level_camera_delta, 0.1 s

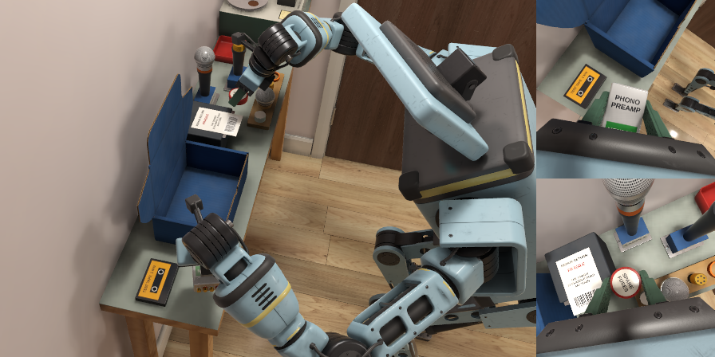R -2 991 1135, -40 90 16, 38 0 93, 49. L -51 985 638, -7 90 43, 99 0 16, 56. Base. Camera 1093, 6 76 65, 100 -7 0

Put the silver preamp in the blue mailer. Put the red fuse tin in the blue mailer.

R489487444499499500497 L497483529500476500495 B500500500
